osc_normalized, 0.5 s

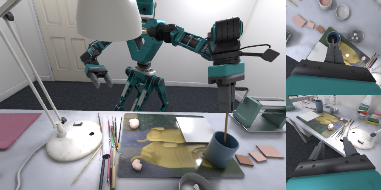R 522 179 119, 15 91 -40, 97 -6 23, 60. L 438 671 200, 13 37 -92, 94 -34 0, 5. Camera 845 673 394, -69 -54 -49, -65 76 8

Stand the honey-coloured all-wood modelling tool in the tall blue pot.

[0.000, 0.000, 0.000, 0.000, 0.000, 0.000, -0.28, 0.015, 0.068, -0.373, 0.000, 0.000, 0.000, 1.00]
